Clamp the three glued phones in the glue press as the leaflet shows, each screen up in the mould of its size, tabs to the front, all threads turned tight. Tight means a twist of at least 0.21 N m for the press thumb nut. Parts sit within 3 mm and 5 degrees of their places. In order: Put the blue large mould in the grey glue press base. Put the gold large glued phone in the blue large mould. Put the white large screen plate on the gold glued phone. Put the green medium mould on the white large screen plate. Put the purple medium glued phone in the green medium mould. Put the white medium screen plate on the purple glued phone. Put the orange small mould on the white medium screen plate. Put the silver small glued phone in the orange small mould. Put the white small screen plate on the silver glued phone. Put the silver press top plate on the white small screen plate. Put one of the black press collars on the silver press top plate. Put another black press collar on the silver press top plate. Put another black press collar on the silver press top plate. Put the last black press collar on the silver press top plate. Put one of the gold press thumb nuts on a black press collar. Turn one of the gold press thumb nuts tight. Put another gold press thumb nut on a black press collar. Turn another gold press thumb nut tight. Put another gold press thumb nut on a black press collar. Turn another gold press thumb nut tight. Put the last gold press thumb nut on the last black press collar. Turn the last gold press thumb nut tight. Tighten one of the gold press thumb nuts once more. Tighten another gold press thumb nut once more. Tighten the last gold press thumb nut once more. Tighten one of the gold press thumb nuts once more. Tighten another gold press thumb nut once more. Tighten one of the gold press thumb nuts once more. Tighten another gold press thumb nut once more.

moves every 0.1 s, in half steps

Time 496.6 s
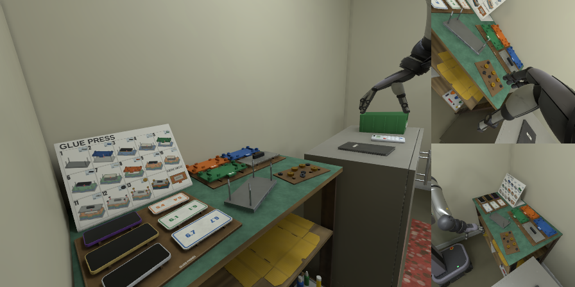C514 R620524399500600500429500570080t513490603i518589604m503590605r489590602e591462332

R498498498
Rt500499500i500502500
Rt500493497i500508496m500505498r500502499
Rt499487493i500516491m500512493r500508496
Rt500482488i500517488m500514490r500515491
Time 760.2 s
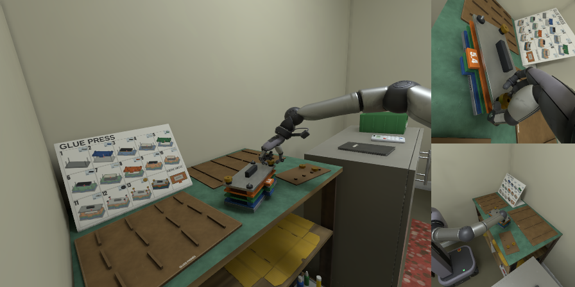C514 R543571428500600500400500493018t514518590i514561591m505536562r492534556e627515393

R504500556
R476500544
R466500510
R473498460
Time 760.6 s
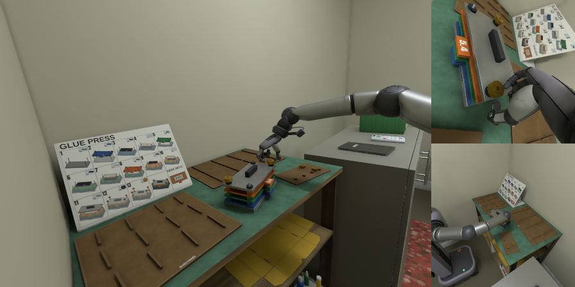C514 R541571435500600500400500493018t514518590i514561591m505536562r492534556e621517394

R492496446
R510496469
R511496496
R506498509t504502499
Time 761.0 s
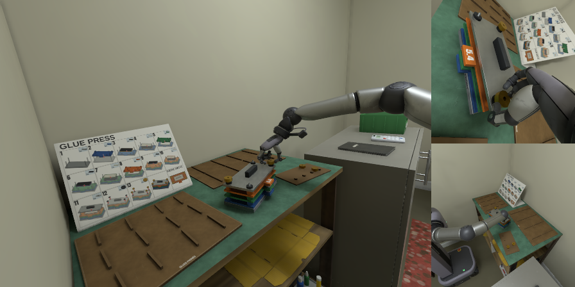C514 R541571430500600500400500493019t514517591i514561591m505536562r492534556e624515393

R504500509t502502499
hold
hold
Rt499501500
Rt499500500i501495500
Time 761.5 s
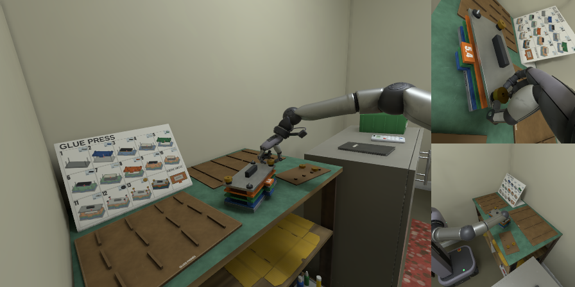C514 R542571432500600500400500493017t515518590i514561591m505536562r492534556e624516393

R500498498500502500500
R500498498500504500500t499500500i501495500
Ri500495500
R500498498500506500500t500506499i501495498r500500499
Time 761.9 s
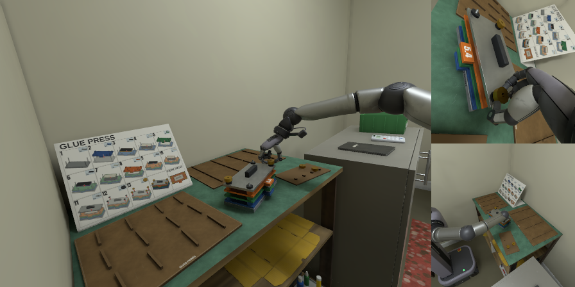C514 R542571432500600500400500494015t514518590i515556592m505536562r492534556e624516393

R500498498500518500500t501513496i502489494m500500497r500500497
R502498498500530500500t501515495i502487493e513484494
R500498498502540500500t501510497i501490495
R500498498502544500500t501508498i502491496m500500497r500500498
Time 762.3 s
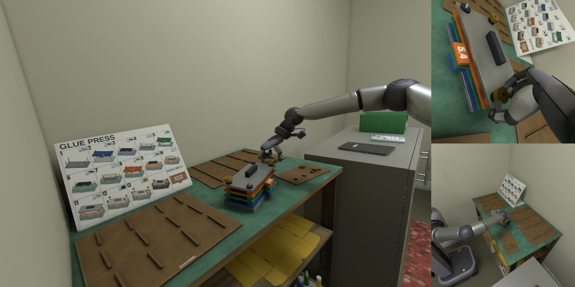C514 R542571432500600500400500510013t514521590i514556592m505537560r492534553e626513392

R500498498500544500500t501508497r500500498
R500498498500544500500i502490495m500500497r500500498
R498500498500546500500t501511496i501488494m500500497r500500498
R498500498500546500500t502513495i502486492r500500498
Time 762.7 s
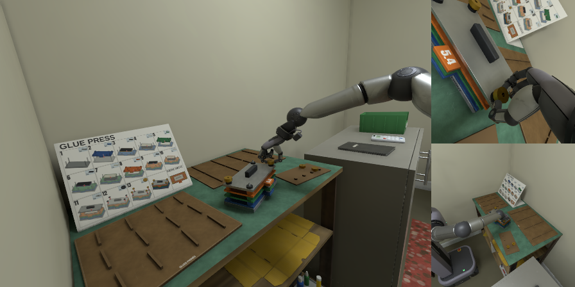C514 R542571432500600500407500536013t513521591i515556592m505537556r492534551e625505389

R498498498500546500500t503515494i503484491m500500498r500500498
R498500498500546500500t503517492i503482489m500501498r500501498e460446464
R499500496500546500500t504519491i501481488
R497500493500546500500
